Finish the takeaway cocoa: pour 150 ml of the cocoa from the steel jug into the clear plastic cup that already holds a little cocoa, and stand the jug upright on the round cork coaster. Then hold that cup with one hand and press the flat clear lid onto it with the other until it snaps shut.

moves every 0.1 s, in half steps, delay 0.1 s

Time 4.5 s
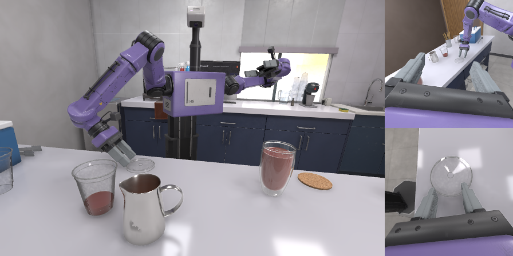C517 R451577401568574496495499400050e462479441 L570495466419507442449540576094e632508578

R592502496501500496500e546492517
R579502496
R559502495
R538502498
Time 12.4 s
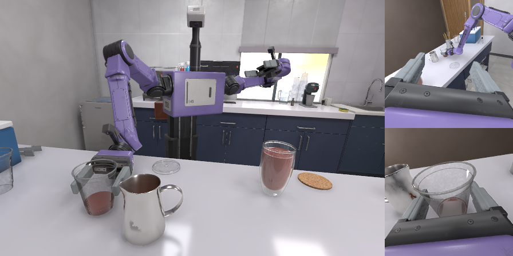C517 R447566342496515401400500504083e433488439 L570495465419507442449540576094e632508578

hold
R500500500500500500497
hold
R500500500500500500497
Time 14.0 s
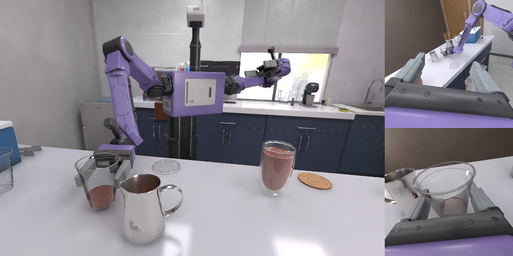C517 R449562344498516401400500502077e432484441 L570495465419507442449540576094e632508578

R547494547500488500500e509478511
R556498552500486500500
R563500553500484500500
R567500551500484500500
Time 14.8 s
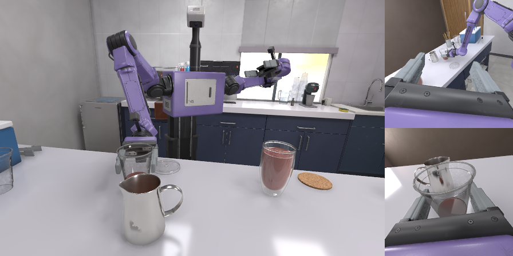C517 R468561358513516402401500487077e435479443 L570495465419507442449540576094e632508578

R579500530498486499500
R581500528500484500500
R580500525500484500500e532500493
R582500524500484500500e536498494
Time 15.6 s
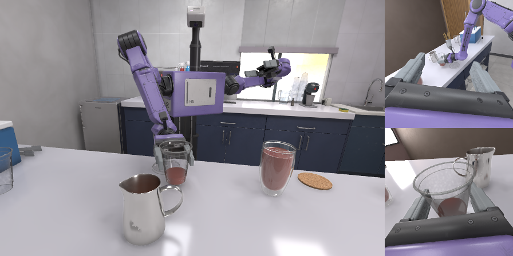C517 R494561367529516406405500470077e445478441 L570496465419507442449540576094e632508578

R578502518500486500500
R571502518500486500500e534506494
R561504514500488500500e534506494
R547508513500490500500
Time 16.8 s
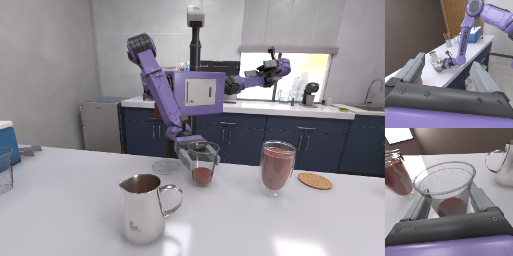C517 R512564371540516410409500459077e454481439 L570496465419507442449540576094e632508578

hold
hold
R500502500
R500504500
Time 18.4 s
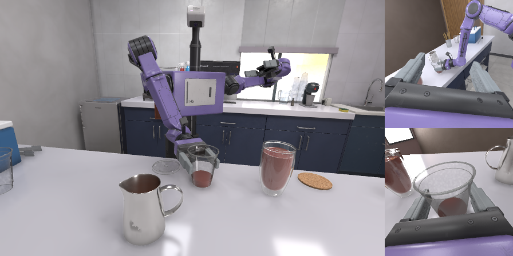C517 R512566371540516410409500459077e455483438 L570495465419507442449540576094e632508578

hold
hold
R498498506
R494498513
R488494527
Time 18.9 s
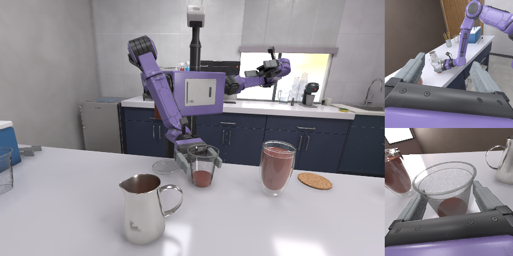C517 R512566371540516410409500459094e455483438 L570496465419507442449540576094e632508578

R480492543
R471488559e492474516
R466486576e491470521
R458486575e489470522
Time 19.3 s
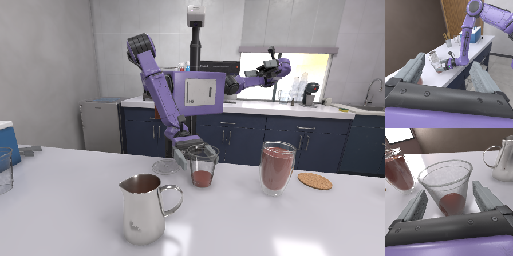C517 R509565377540516410409500459094e453481439 L570496465419507442449540576094e632508578

R449486567500504500500
R433488540500508500500
R414492509500514500500
R393494476500520500500e454486514
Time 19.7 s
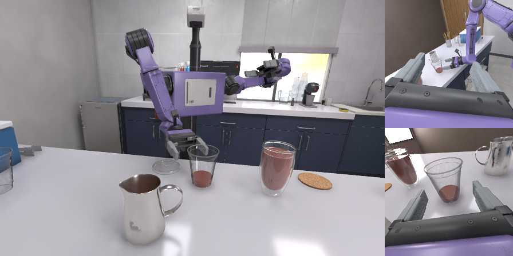C517 R502563388539516409408500460094e451476443 L570495466419507442449540576094e632508578

R379496451501524498500e450490513
R382496433501526498500e454494511
R396494418503528500500
R426492404502528501500
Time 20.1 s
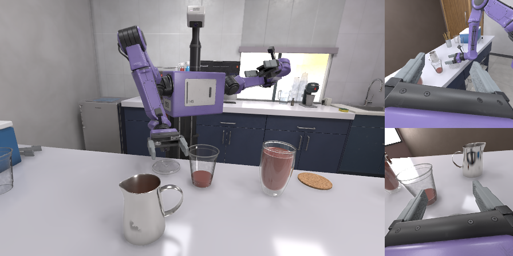C517 R484562382529516406404500471094e443474445 L570495465419507442449540576094e632508578

R460486391502530501500
R489484382500530500500
R512486377500530500500e536526473
R519492383502524501500e544532469
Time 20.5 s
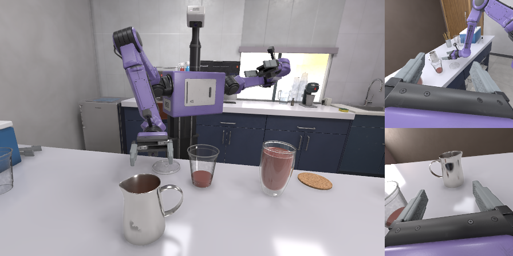C517 R474561366513517402401500487094e440476444 L570495465419507442449540576094e632508578

R522502396502518501500
R515508419503512500500
R509512445
R504510467
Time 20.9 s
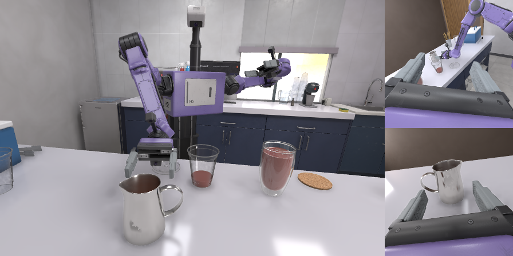C517 R477560348501517402400500499094e446481439 L570496465419507442449540576094e632508578

R503508484500500500500
hold
hold
R502500501
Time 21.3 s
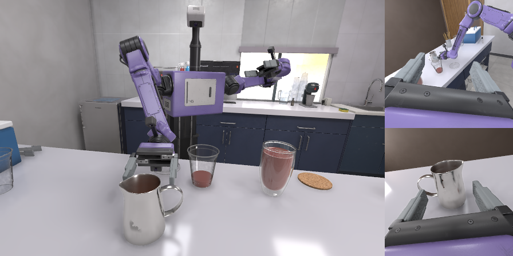C517 R477562344500518402400500500094e447484437 L570495465419507442449540576094e632508578

hold
hold
R499500494
R500502484
R499504470
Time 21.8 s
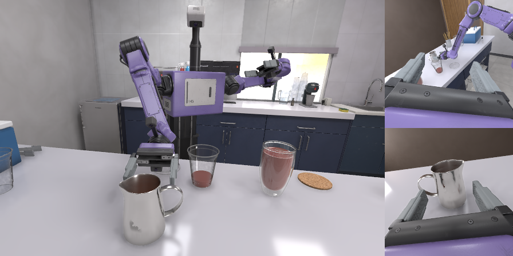C517 R477562344500518402400500500094e447484437 L570495465419507442449540576094e632508578

R499508457
R500510450
R501510446
R501508449
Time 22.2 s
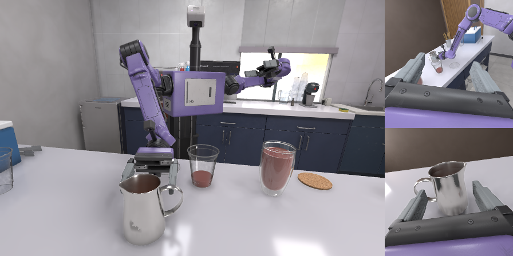C517 R477563337500518402400500500094e448487436 L570496465419507442449540576094e632508578

R500506453
R501506459
R500506463
R500506472
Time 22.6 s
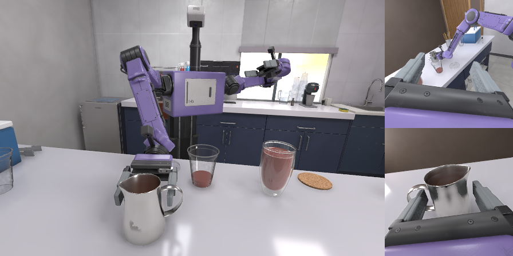C517 R477564329500518402400500500094e449493433 L570495465419507442449540576094e632508578

R500504479
hold
R499500494
hold
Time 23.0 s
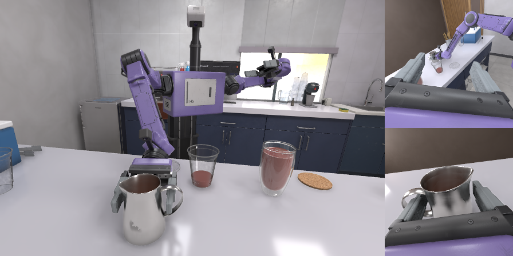C517 R477565326500518402400500500094e449496432 L570496465419507442449540576094e632508578

R500498500500498500460
R500500500500498500460
R500500500500500500460
R500500500500500500490
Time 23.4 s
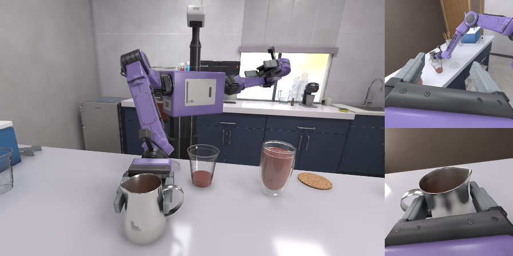C517 R477565326501518402400500499082e449496432 L570495465419507442449540576094e632508578

R500500500500500500490
R500500500500500500490
hold
hold
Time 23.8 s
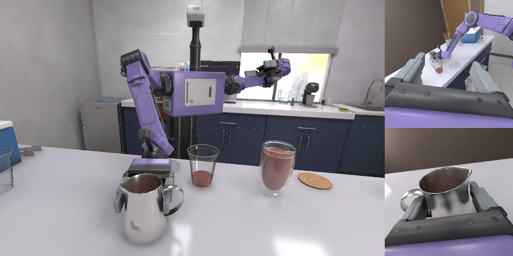C517 R477565326501518402400500499083e449496432 L570496465419507442449540576094e632508578

hold
hold
R502490501e506492502
R503478503e505482507
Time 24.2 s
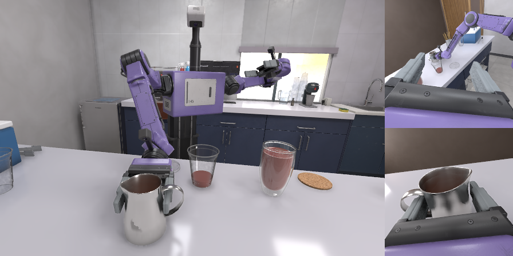C517 R477565326501518402400500499083e449496432 L570496465419507442449540576094e632508578

R505456507
R506436508
R507436511
R504446508
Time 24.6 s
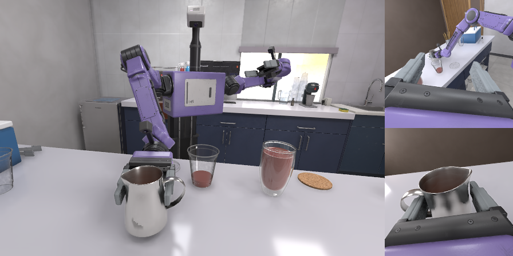C517 R478559326501518402400500499083e449492434 L570496465419507442449540576094e632508578

R502468504
hold
R500494500
hold
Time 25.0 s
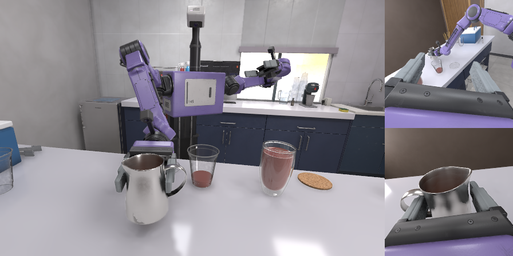C517 R478554327501518402400500499083e448488436 L570496465419507442449540576094e632508578

hold
hold
hold
hold
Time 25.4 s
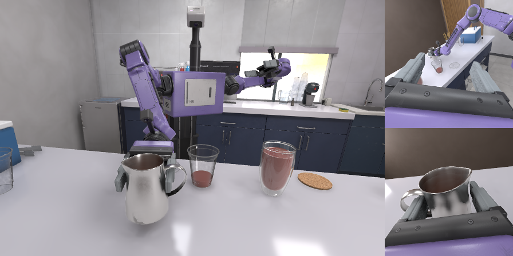C517 R478554327501518402400500499083e448488436 L570496465419507442449540576094e632508578

R500496503
hold
hold
hold
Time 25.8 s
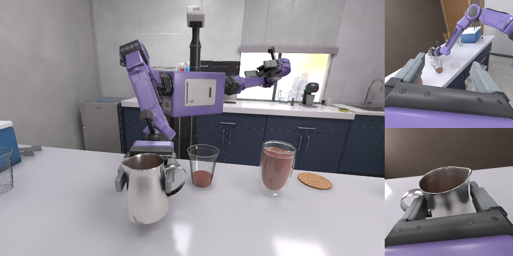C517 R478554327501518402400500499083e448487436 L570496465419507442449540576094e632508578

hold
R502490504498500499500
R505482509498498499500
R512464517498496496500
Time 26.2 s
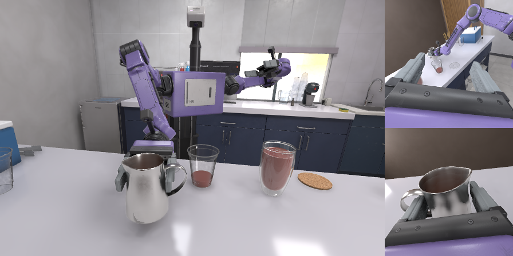C517 R478553327501518402400500499083e448487436 L570496465419507442449540576094e632508578

R518448525499496494500
R526428535502494491500e482448531
R531414541502492488500e478440539
R540410549503490487500
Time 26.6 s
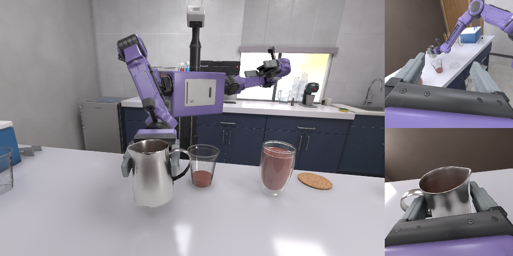C517 R481545331504518402400504497083e445482439 L570496465419507442449540576094e632508578

R546414557503490484500
R556428565504488483500
R563442571504488480500
R574458577506486477500
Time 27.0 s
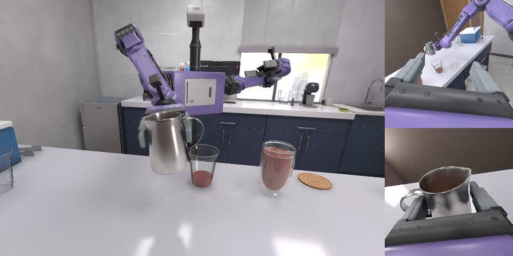C517 R490532341512520403401514490083e440471448 L570496465419507442449540576094e632508578

R581472584507486472500e487478525
R586482587507486472500
R588488591509486471500
R588490591509486471500
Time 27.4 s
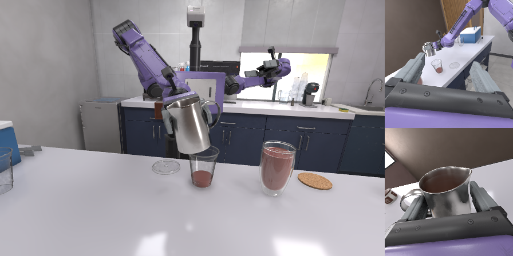C517 R501528353521521405405527485083e438469451 L570496465419507442449540576094e632508578

R586494590510486472500e496496507
R581498584510486472500
R576504574510486472500
R567512564512488471500e502512486
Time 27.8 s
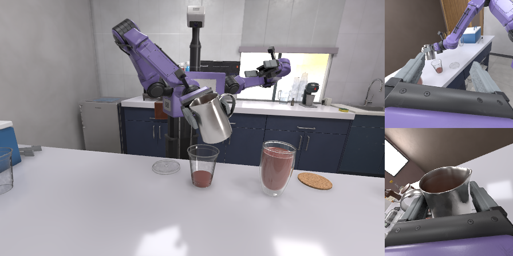C517 R515528367532522408412542480083e437468452 L570496465419507442449540576094e632508578

R559522554512490471500e502518478
R549530544512492471500
R542536537513492472500e493542465
R531538528513494472500e481556461
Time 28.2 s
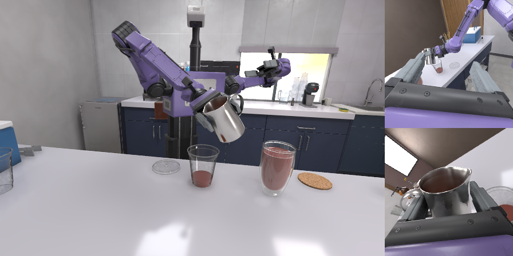C517 R525531376540522411421557478083e438470449 L570496465419507442449540576094e632508578

R523538522512494473500e472566458
R514534514511496478500e474562465
R506528508508498481500e478552474
R502520504e483536483
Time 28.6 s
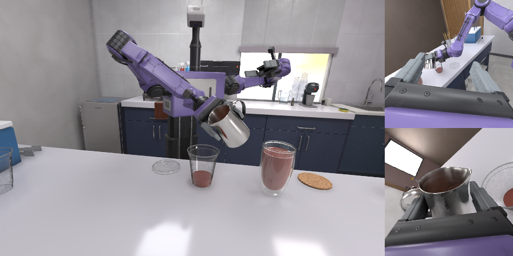C517 R529538379546522414430569480083e435479443 L570496465419507442449540576094e632508578

R499514502505500491500e491524489
R500506503
hold
hold
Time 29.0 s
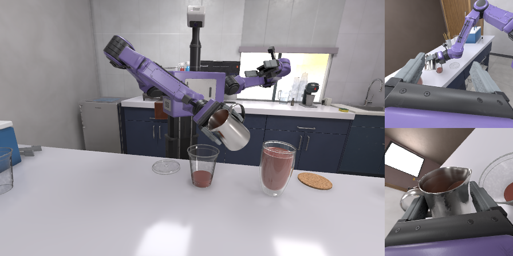C517 R529540379547522415434573482083e433484441 L570496465419507442449540576094e632508578

hold
hold
hold
hold
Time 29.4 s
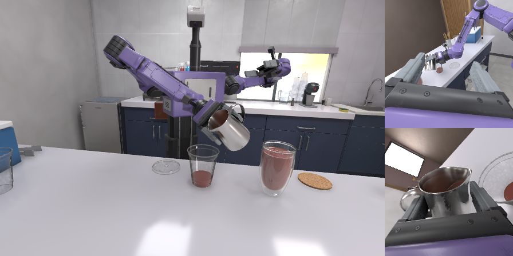C517 R529540379547522415434573482083e433484441 L570496465419507442449540576094e632508578

hold
hold
hold
R499500502502500491500e484522494
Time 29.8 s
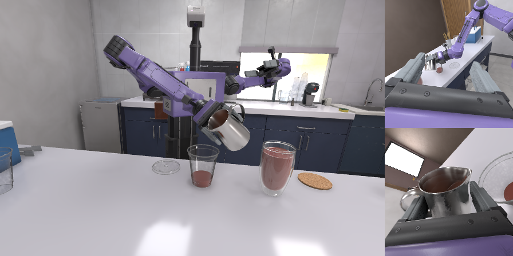C517 R529540379547522415434573482083e433484441 L570496465419507442449540576094e632508578

R499500502507500482500e474536491
R499502502511500478500e465546489
R497498500512500476500e462548492
R497498500512500476500e464550493
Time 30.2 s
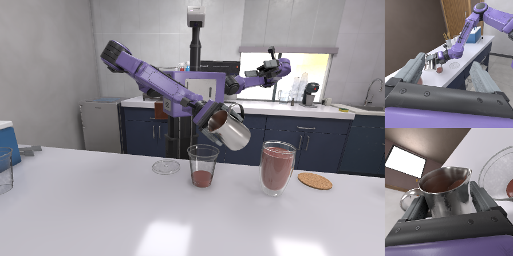C517 R529541379549521415440578485083e430488440 L570495465419507442449540576094e632508578

R497498500512500476500
R499496502508500481500
R499496502506500487500e481528497
R499496502503500490500
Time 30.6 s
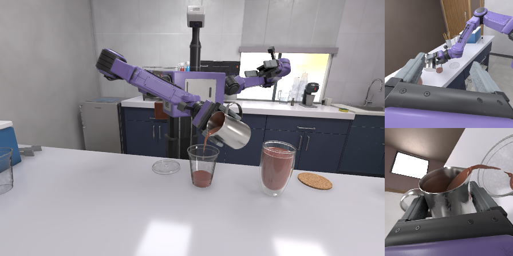C517 R528541379551521417450586490083e425495439 L570496465419507442449540576094e632508578

R499498502504500493500e486526498
R499496502504500493500
R499498502502500494500
R499496502504500493500
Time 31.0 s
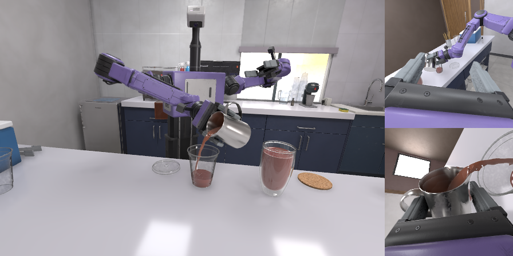C517 R528541379552520417453588492083e423499438 L570496465419507442449540576094e632508578

R499498502504500493500
R499496502504500493500
R499496502502500494500
R499496502502500494500
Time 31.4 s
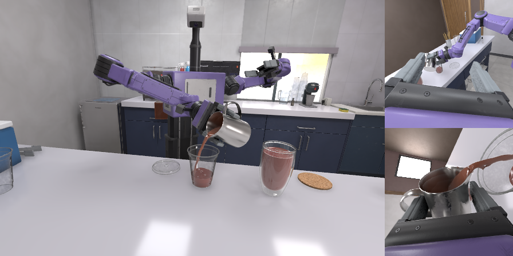C517 R528541379553520417456590494083e422500438 L570496465419507442449540576094e632508578

R499498502502500494500e493516499
R500498500504500493500e491524498
R498496499504500493500
R497496500502500491500
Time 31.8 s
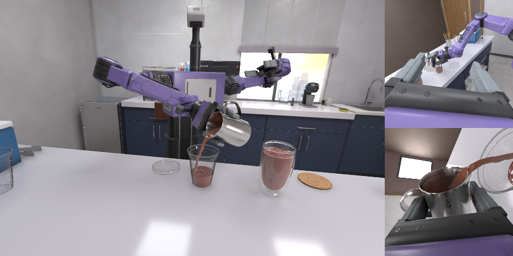C517 R528541379553520418459591495083e421502438 L570496465419507442449540576094e632508578

R497496500
R499496502502500494500
R499496502504500493500
R499498502504500493500
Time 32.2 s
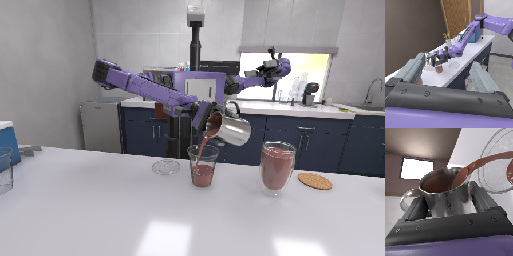C517 R528540378554519418462593496083e420504438 L570496465419507442449540576094e632508578

R499498502504500493500
R499498502502500494500
R497496500504500493500e490514502
Re487520503
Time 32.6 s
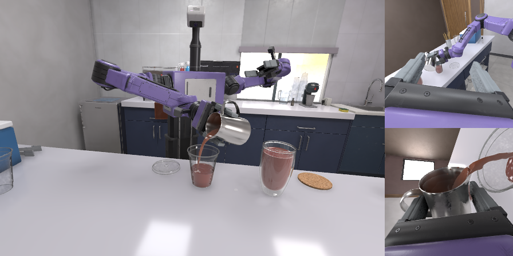C517 R528540378555518418466594498082e419505439 L570496465419507442449540576094e632508578

R498496499504500493500
R498496499502500494500
R498496499504500493500
R499496502
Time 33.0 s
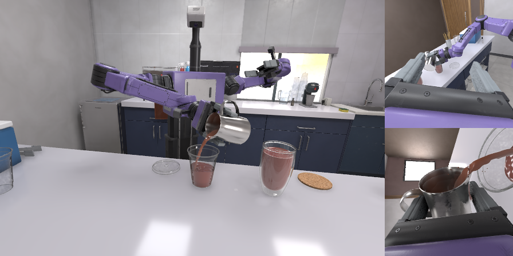C517 R527540378555518419469595500082e418507439 L570496465419507442449540576094e632508578

hold
hold
R499498502500500497500
hold
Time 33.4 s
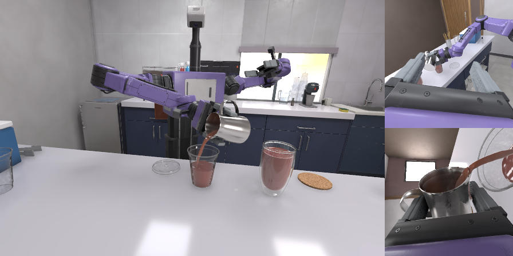C517 R527540378556518419470596501082e417508439 L570496465419507442449540576094e632508578

hold
R500498500501500498500
hold
hold
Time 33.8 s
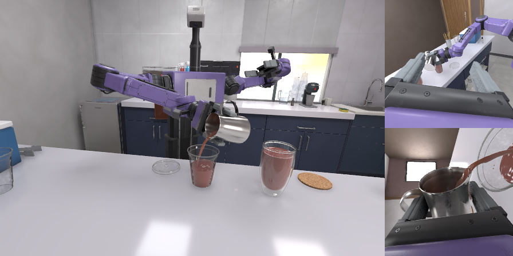C517 R527540378556518419471596501082e417508439 L570496465419507442449540576094e632508578

hold
R502500504496500507500
R505502504492500516500
R506504505484500528500
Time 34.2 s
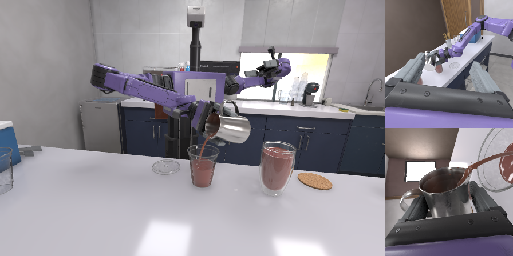C517 R527540378555518419470595501082e417508439 L570496465419507442449540576094e632508578

R506502505481500536500
R505500504479500540500
R505500504481500539500
R503500503483500533500
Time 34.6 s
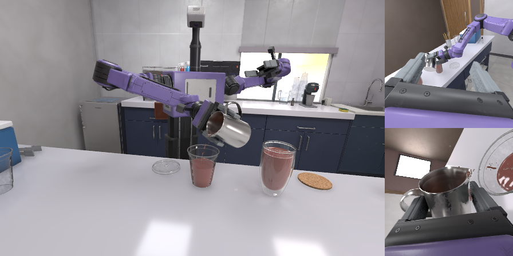C517 R528540379552520417452587491082e420505438 L570496465419507442449540576094e632508578

R502500501487500525500
R502498501492500516500
hold
hold
